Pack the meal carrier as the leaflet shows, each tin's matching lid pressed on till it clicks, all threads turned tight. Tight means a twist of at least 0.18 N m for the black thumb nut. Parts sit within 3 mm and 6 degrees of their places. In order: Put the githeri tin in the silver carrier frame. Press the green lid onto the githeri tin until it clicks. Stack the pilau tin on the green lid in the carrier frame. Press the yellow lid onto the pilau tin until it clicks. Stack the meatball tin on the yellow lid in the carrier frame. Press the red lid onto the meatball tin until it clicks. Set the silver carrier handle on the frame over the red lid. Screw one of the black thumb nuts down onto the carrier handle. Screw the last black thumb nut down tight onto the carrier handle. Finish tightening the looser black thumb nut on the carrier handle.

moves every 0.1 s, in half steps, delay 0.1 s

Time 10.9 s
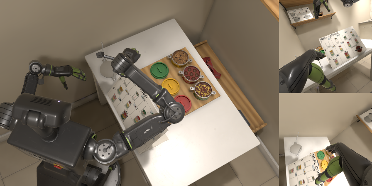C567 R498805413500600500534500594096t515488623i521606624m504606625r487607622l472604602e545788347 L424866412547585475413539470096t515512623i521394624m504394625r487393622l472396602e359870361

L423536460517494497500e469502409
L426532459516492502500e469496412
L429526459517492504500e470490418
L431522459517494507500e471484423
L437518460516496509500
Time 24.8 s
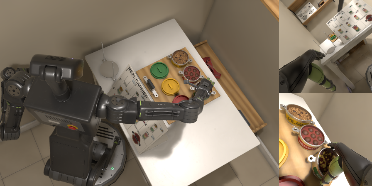C567 R608903424501600500551500586096t501492622i524624615m503612621r484610618l465618592e566806355 L386878427535593513413537467096t515512623i521394624m504394625r487393622l472396602e352860345

Rt494538500m501484503r501481504
Rt495536500r502480504
Rm501482503r502479504
hold
R500490500
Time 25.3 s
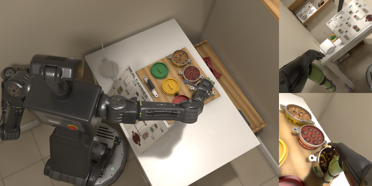C567 R608903424501600500551500586096t499496622i524628612m502614621r483612617l465618592e566806355 L386878427535593513413537467096t515512623i521394624m504394625r487393622l472396602e352860345

R500482500
R499464502
R499448502
R497438500
R496440499
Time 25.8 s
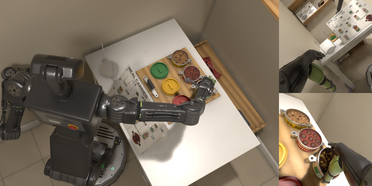C567 R609896424500600499551500586096t498496622i524628612m502614621r483612617l465618592e567803351 L386878427535593513413537466096t515512623i521394624m504394625r487393622l472396602e352860345

R497452500
R497468500
R497482500
hold
hold
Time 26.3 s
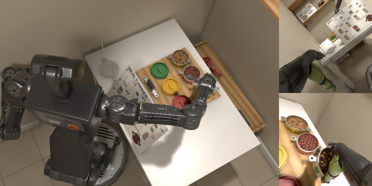C567 R608888424500600499551500586096t498496622i524628612m502614621r483613617l465618592e567799346 L386878427535593513413537467096t515512623i521394624m504394625r487393622l472396602e352860345

R497480500498502499500
R489464505498504499500
R466448517501510498500
R438442532500514500500
R420446544501516498500
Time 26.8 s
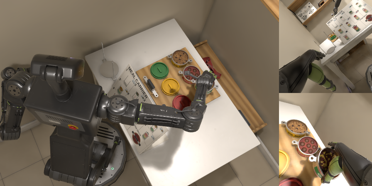C567 R604881426500600499556501583096t498496622i524628613m501614621r483613617l465618592e566798343 L386878427535593513413537467096t515512623i521394624m504394625r487393622l472396602e352860345

R414458549501516498500
R410462551502516501500
R410464551502516501500
R411466549500516500500e504494547
R411466549500514500500e504490557
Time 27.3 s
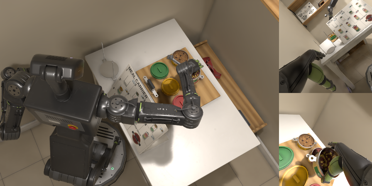C567 R581870439501600501568499574096t498496622i524628613m501614621r483613617l465618592e567797347 L386878427535593513413537467096t515512623i521394624m504394625r487393622l472396602e352860345

R408464550500514500500
R409464548500516500500
R409464548500516500500
R409464548500514500500
R409466548500514500500e481490589
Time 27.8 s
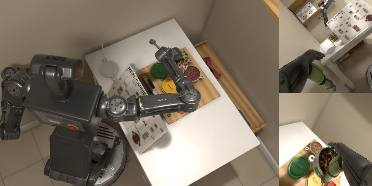C567 R557862453501600501578499563096t498496622i524628613m501614621r483613617l465618592e566796365 L386878427535593513413537467096t515512623i521394624m504394625r487393622l472396602e352860345

R409464548500516500500e473488594
R411464549500516500500e466488593
R409464548500514500500e458488593
R410464547501514498500e450486592 Le502504501
R410466547501514498500e442484589
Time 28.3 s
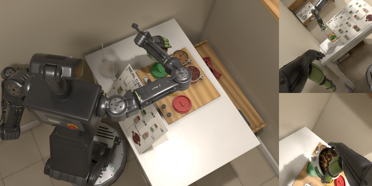C567 R534853467500600502586499551096t498496622i524628613m501614621r483613617l465618592e558793389 L386878427535593513413537467096t515512623i521394624m504394625r487393622l472396602e352859345

R407466542500516500500 Le499508502
R404466532500516500500
R400474520501516498500
R397488503500516500500
R396490487500514500500e431482552
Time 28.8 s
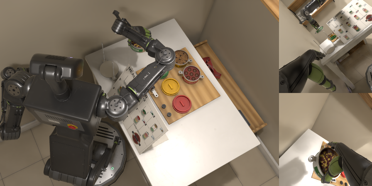C567 R508847476501600503593498537096t498496622i524628613m501614621r483613617l465618592e541790411 L385878428535593513413537466096t515512623i521394624m504394625r487393622l472396602e352860345

R397496476500514500500e425458547
R399496473501516498500e418450543
R399496473500516500500e412452538
R398498471500514500500e410472534
R402502472500514500500e411482528
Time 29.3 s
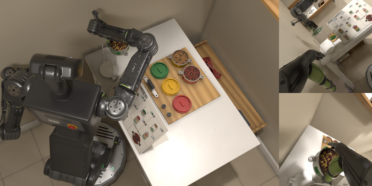C567 R480847471502600504597497524096t498496622i524628613m501614621r483613617l465618592e520781424 L385878427535593513414537466096t515512623i521394624m504394625r487393622l472396602e352860345

R424514476500512500500e423492522
R448524483500508500500e445506515
R475526490e474518509
R495522494e492516504
Re499506502
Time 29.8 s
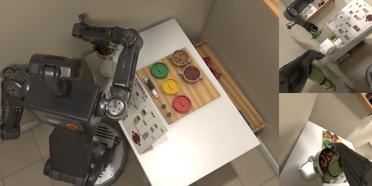C567 R464852467502600504599497516096t498496622i524628613m501614621r483613617l465618592e503781429 L385878428535593513414537466096t515512623i521394624m504394625r487393622l472396602e352860345

R502500497
hold
hold
hold
R501494498500502500500
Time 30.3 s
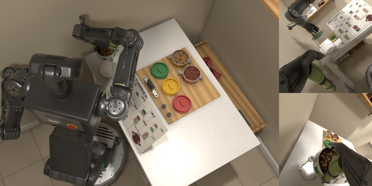C567 R464854466502600504599497516096t498496622i524628613m501614621r483613617l465618592e503782429 L385878428535593513414537466096t515512623i521394624m504394625r487393622l472396602e352860345

R506494499
R508492499
R510490497
hold
hold
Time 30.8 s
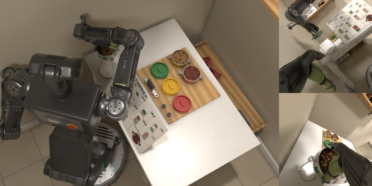C567 R466853467502600504599497515096t498496622i524628613m501614621r483613617l465618592e504782429 L385878428535593513414537466096t515512623i521394624m504394625r487393622l472396602e352860345

R501496498
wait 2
R501500496
R501502496502498501500
hold
R502500497500500500500
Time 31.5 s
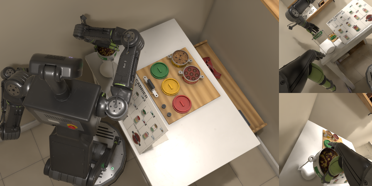C567 R465854467502600505599498516096t498496622i524628613m501614621r483613617l465618592e504782429 L385878428535593513414537466096t515512623i521394624m504394625r487393622l472396602e352860345

R501504498
R501508498
R502510497
R502508497
hold
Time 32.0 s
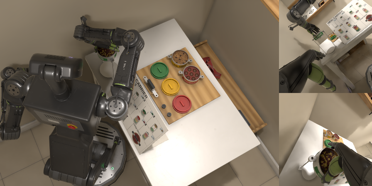C567 R465856467502600505599498516096t498496622i524628613m501614621r482613617l465618592e504784429 L385878428535593513414537466096t515512623i521394624m504394625r487393622l472396602e352860345

hold
hold
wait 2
R503494495
R505494493
hold
